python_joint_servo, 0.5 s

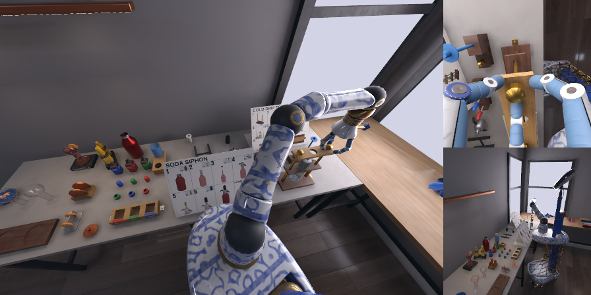R joints 53 54 -66 63 48 88 129, 128 -562 277, -1 0 -100, -54 84 0, 40, tips 0 -28 147, 24 14 147, -25 13 147. Torso joints 587. Base. Camera 6 109 790, 56 -35 -75, -53 -85 0
arm.servo_j([0.925, 0.948, -1.160, 1.101, 0.833, 1.544, 2.256])
arm.gripper.move(0.040)
arm.move_thumb(0.000, -0.028, 0.147)
arm.move_index(0.024, 0.014, 0.147)
arm.move_middle(-0.025, 0.013, 0.147)
torso.move(0.587)
base.move(0.000, 0.000, 0.000)

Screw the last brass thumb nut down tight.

arm.servo_j([0.989, 0.869, -0.967, 1.099, 0.669, 1.470, 1.167])
arm.gripper.move(0.041)
arm.move_thumb(0.000, -0.029, 0.147)
arm.move_index(0.025, 0.014, 0.147)
arm.move_middle(-0.025, 0.015, 0.146)
